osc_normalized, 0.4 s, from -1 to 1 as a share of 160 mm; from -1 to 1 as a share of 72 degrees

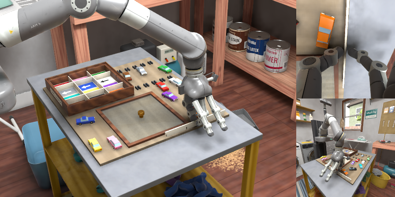R 734 -297 42, 0 -11 -99, -1 -99 11, 9, tips 0 -17 176, 30 122 160, 0 15 178, -30 124 157. Base. Camera -33 -1313 914, 42 74 -52, 86 -51 -4

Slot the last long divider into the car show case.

[0.000, 0.000, 0.000, 0.000, 0.000, 0.000, 1.00, 0.000, 0.028, 0.000, 0.000, 0.000, 0.000, 0.000, -0.027, 0.001, 0.000, 0.000, 0.000, 0.000, 0.000, 0.000]
